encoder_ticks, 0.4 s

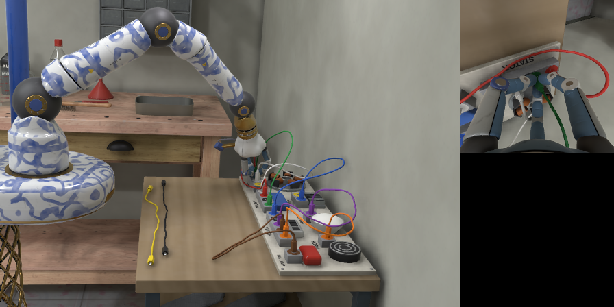R joints -23 51 12 85 17 25 -51, 566 372 46, 17 41 -90, 38 81 45, 5, tips 0 -10 142, 9 5 145, -10 6 145. Torso joints 529. Base. Camera 666 -1264 562, -10 96 -27, 99 13 6
1792,2631,2180,3011,2247,2330,1465,5,0,-10,142,9,5,145,-10,6,145,529,0,0,2048

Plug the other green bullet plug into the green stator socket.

1791,2630,2180,3012,2246,2334,1467,26,0,9,131,-20,-12,120,20,-11,120,529,0,0,2048
